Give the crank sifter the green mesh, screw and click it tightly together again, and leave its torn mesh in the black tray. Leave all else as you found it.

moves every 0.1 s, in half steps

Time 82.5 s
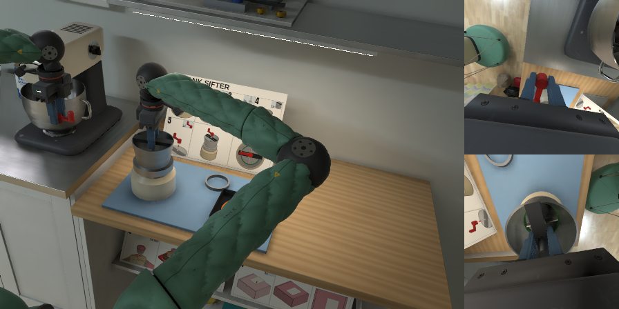C533 R455674515500600500479500402022e549624430 L387657512500600500529500596023e282589441

R498498496500596500500
R498498496500606500500
R498498496500604500500e484478503
R498498496500606500500
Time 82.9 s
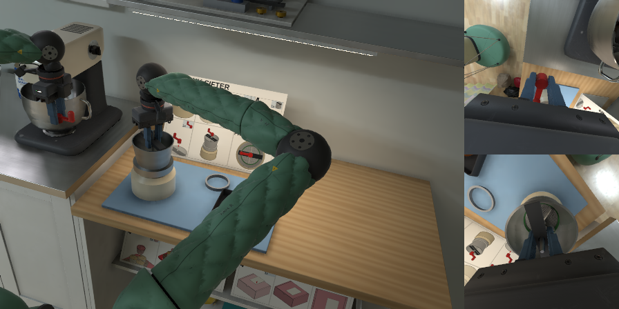C533 R455674515500600500416500446022e547618428 L387657512500600500529500596023e282589441

R498498496500606500500e482476503
R498498496498608500500
R498498496498606500500e478474503
R498498496498606500500
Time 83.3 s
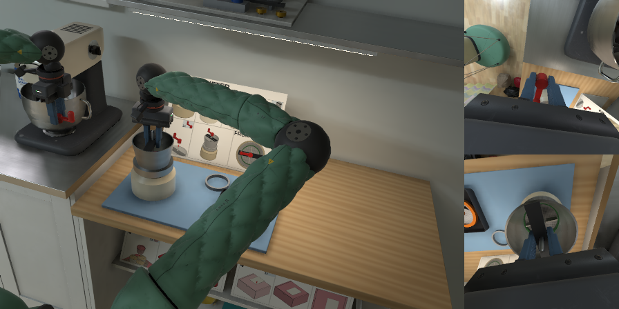C533 R455674515500600501403500524022e545611426 L387657512500600500529500596023e282590441

R498500496498608500500
R498502496498606500500e476474505
R498502496498602500500
R498504496498592500500
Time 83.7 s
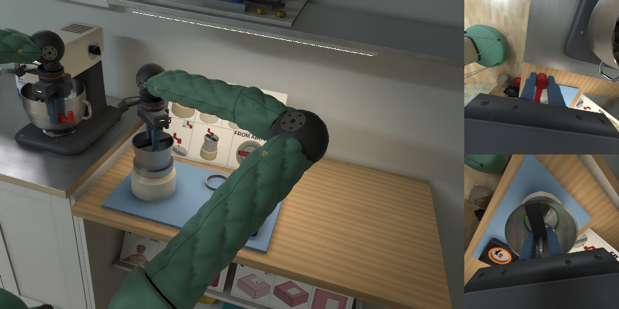C533 R455674515500600501449499586022e542604423 L387657512500600500529500596023e282589441

R498504496498574500500e478482507
R498504496498556500500
R498504496498540500500e491508516
R498504496498532500500e501528522
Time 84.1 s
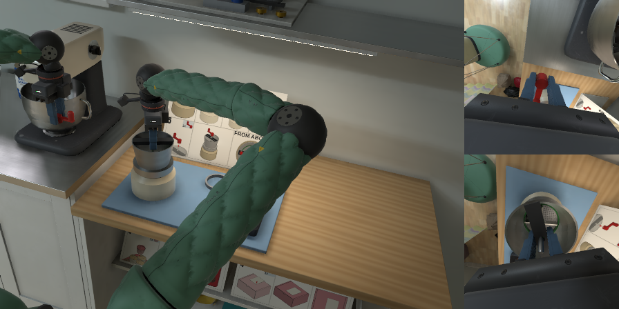C533 R455674515500600500485500599022e540601422 L387657512500600500529500596023e282590441

R498504496500526500500
R498504498500520500500
hold
hold
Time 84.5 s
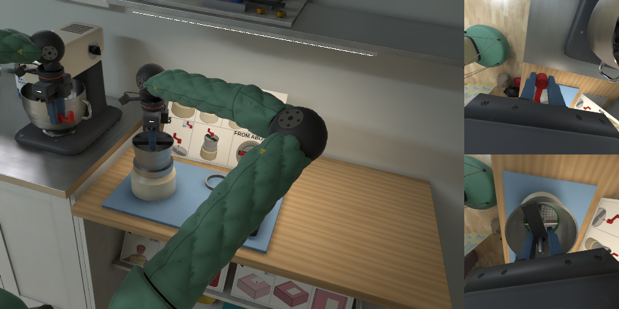C533 R455675515500600500493500600023e541603423 L387657512500600500529500596023e282590441

hold
R498502498500504500527
hold
hold
hold
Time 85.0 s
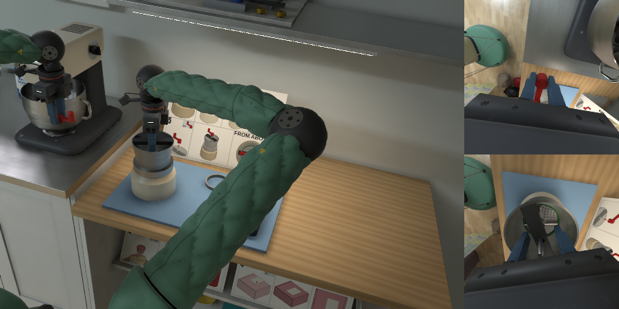C533 R455675515500600500495500600050e541603423 L387657513500600500529500596023e282590441

R498496496500502500500
hold
R498486498
R498462498
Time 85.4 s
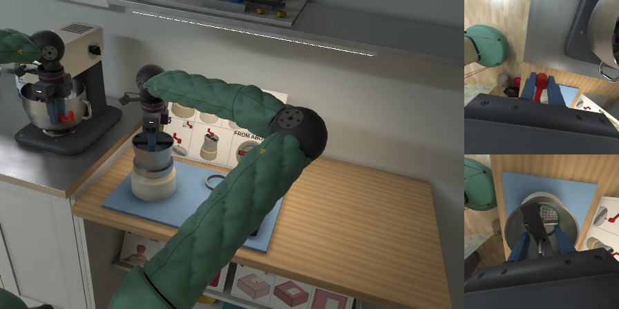C533 R455674515500600500495500600050e541602423 L387657512500600500529500596023e282590441

R498440496
R500422496
R514426489 L510496498
R537450476 L536494498
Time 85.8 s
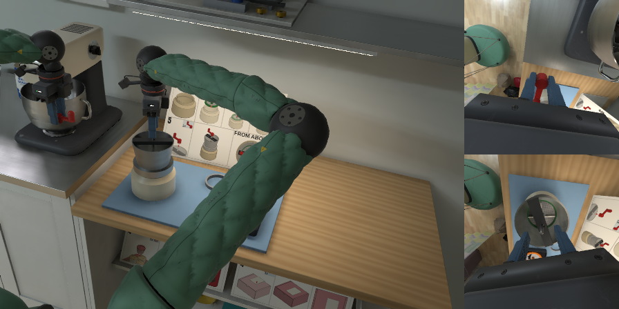C533 R456660514500600500495500600050e541599419 L388657512500600500529500596023e283589442

R562478463 L568494501
R584492454 L596492504e588496540
R592498450 L610492503e602494539
R592496450 L612490501e604500537
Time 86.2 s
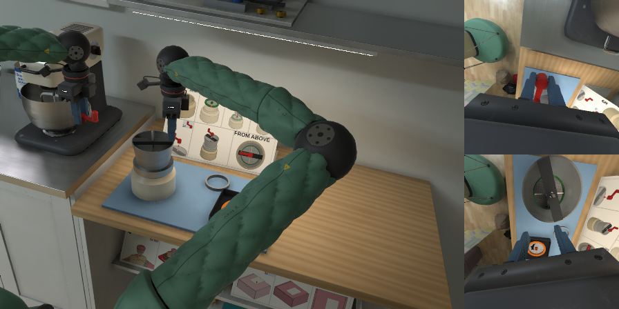C533 R473658505500600500495500600050e554603407 L407656513500600500529500596023e299587447

R588496448 L608490503e606508537
R584496448 L606490503e606510535
R586496450 L604490503e608514533
R588496450 L608490503e613518531
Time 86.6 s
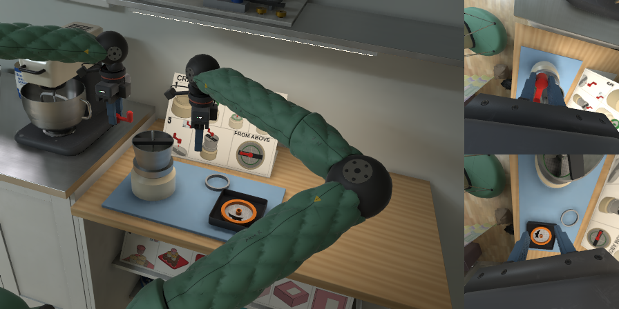C533 R492658494500600500495500600050e567611392 L431654514500600500529500596023e321587452

R586498450 L604492503e609520525
R582496452 L598492502e607522521
R568496461e537558466 L576496501e587522518
R543496472e525552487 L542508500
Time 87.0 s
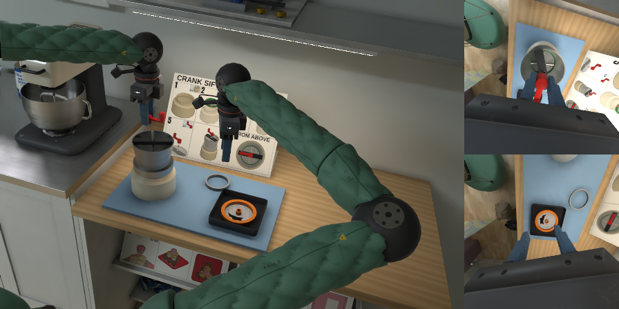C533 R510658485499600500495500600050e577623379 L453653515499600500529500596023e340589454

R521496485 L514512501
R506496494 L498508500
hold
R498496496 L498498496
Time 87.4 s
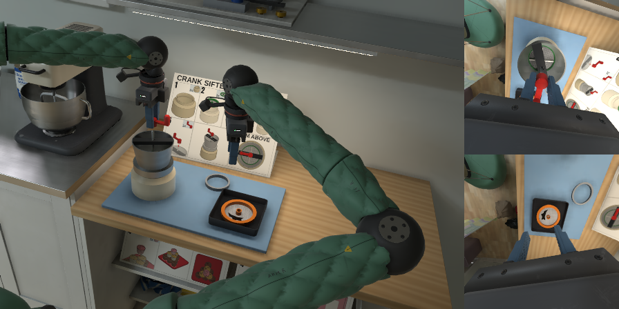C533 R513658483500600500495500600050e579627378 L455656515500600500529500596023e342590455

hold
hold
hold
hold
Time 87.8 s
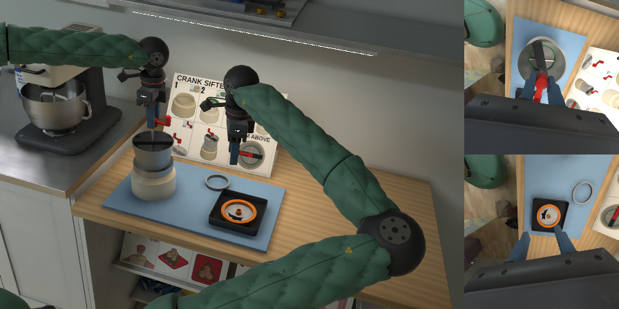C533 R514658483500600500496500600050e579627377 L455656515500600500529500596023e342590455

hold
hold
hold
hold
L496496498
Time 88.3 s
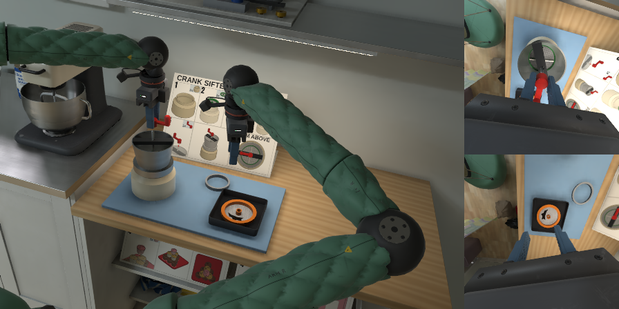C533 R514658483500600500495500600050e579627378 L455656515500600500529500596023e342590455

hold
hold
hold
L498512496
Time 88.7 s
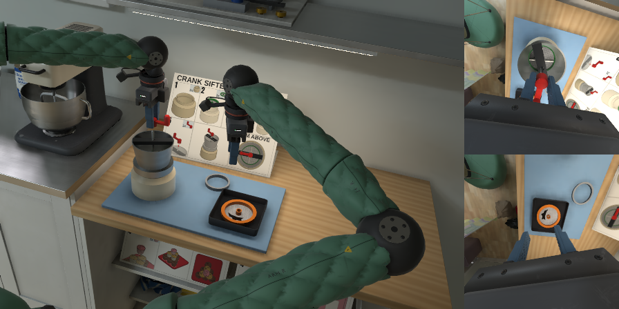C533 R514658483500600500495500600050e579627378 L455656515500600500529500596023e342590455

L496528496
L496530498
L498524498
L498522496
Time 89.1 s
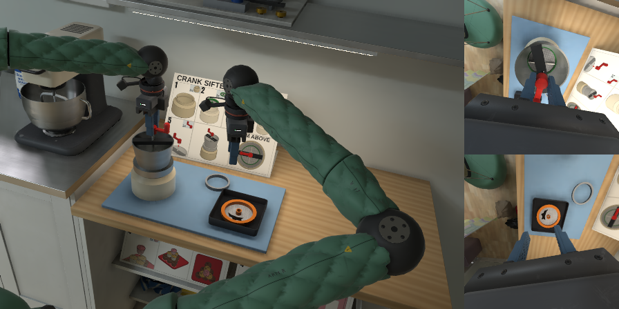C533 R514658483500600500495500600050e579627378 L455663515500600500529500596023e341592457

L498520496
L496522498
L498528498
L498530498
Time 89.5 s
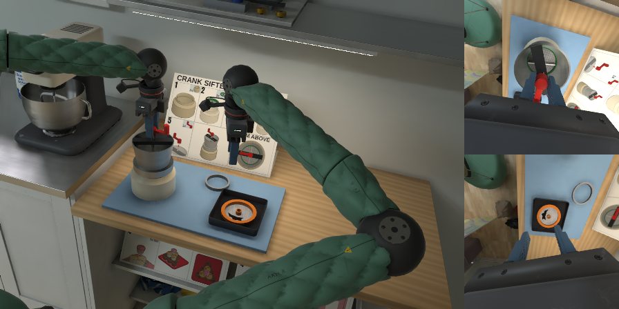C533 R514658482500600500496500600050e579627378 L454664515500600501529499596024e341593458

L498524498
L498508498e518510505
L498492498
L498482496
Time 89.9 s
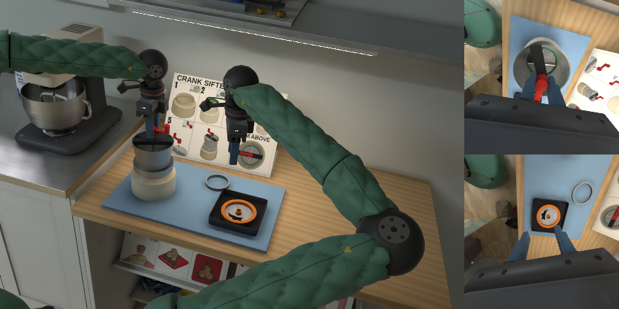C533 R514658483500600500496500600050e579627378 L455664515500600500529500596023e342593457

L498476496
L496480496
L496488496
hold
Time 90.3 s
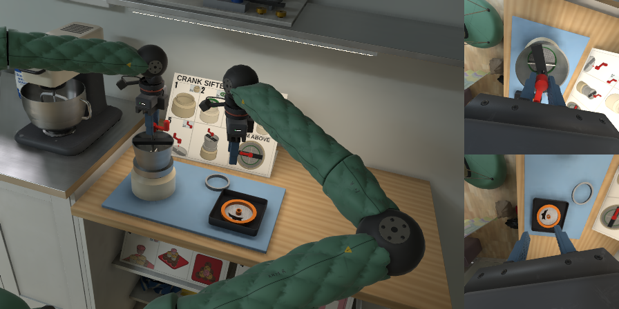C533 R514658483500600500495500600050e579627378 L454661515500600500529500596023e341592457

L498496498
L498496498
hold
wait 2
L498504498
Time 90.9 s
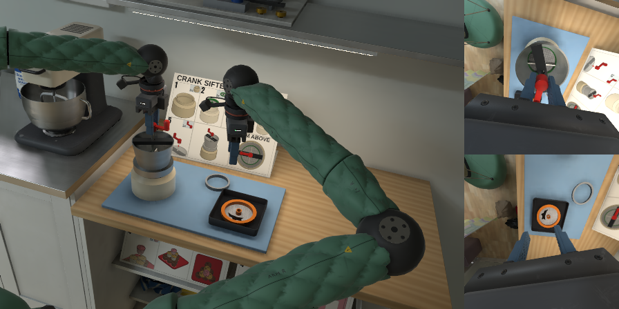C533 R514658483500600500495500600050e579627378 L454661515500600500529500596023e341592457

L498512498
L498514498
L498510498
L498504496
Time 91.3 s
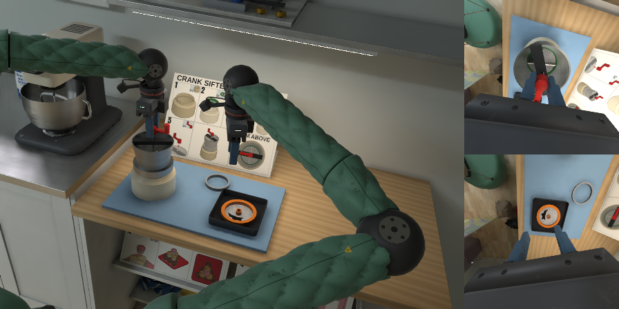C533 R514658483500600500496500600050e579627378 L455664515500600500529500596023e341593457

hold
hold
hold
L496498498500500500537
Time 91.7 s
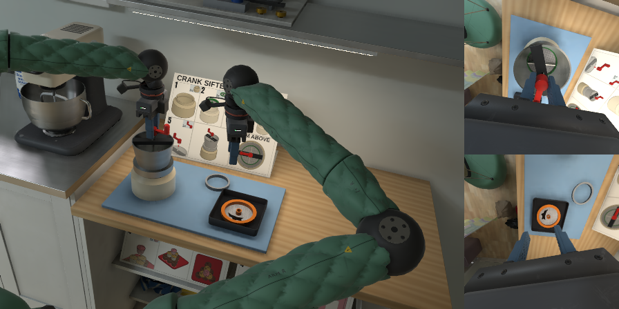C533 R514658483500600500495500600050e579627378 L455665515500600500529500596023e341593457

hold
hold
hold
L498492498
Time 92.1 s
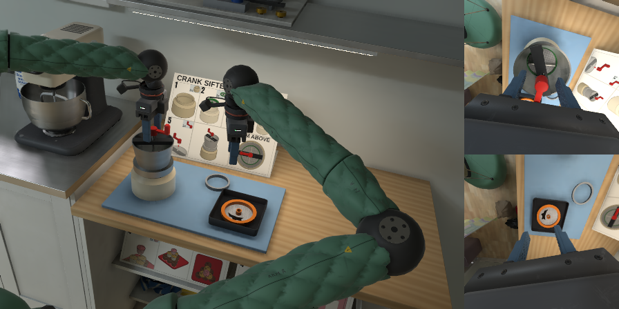C533 R514658483500600500496500600050e579627378 L454665515500600500529500596060e341593457

L498470498
L498444496e518494495
L494420494e516484489
L485412489e507482488
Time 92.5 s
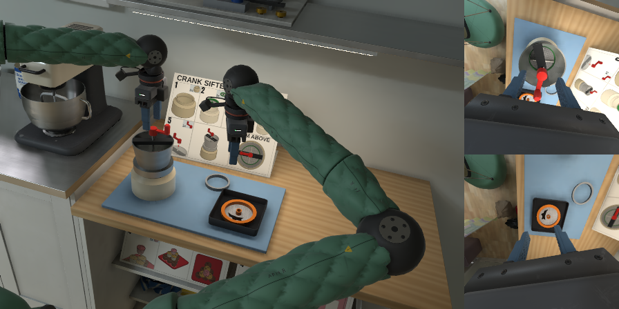C533 R514658483500600500495500600050e579627377 L454652514500600500529500596060e341589455

L459432474e477482485
L432464461e447484484
L414480450e425484483
L407486444e417486482
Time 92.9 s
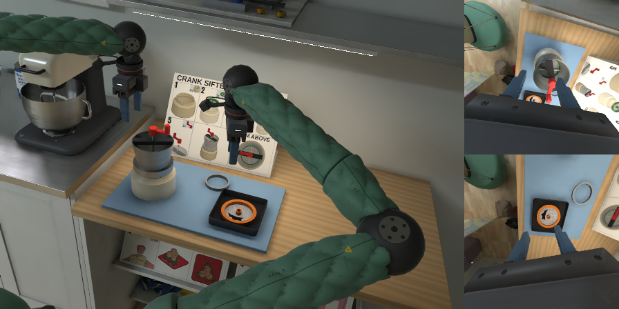C533 R513658483500600500495500600050e579627378 L439645506500600501529499596060e327583449

L409490444e421488479
L418492450e429494481
L440494463e451500488
L461496476e474504497
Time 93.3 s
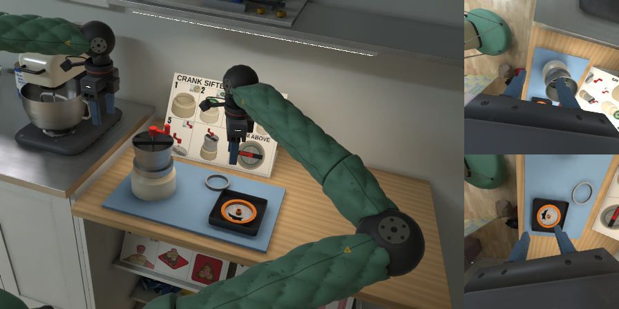C533 R514658483500600500496500600050e579627377 L424643497500600501529499596060e310579443

L479496487e494506504
Le506506510
L498498498
hold
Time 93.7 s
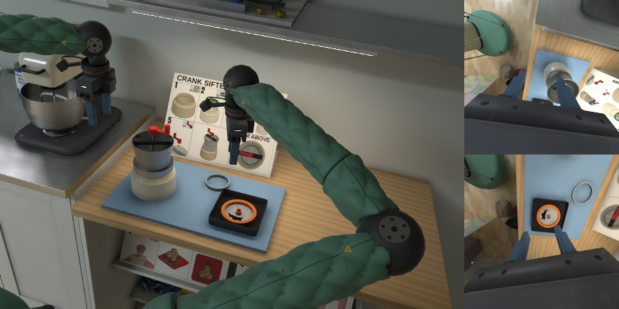C533 R514658483500600500495500600050e579627378 L422643496500600500529500596060e307579442

hold
hold
hold
hold
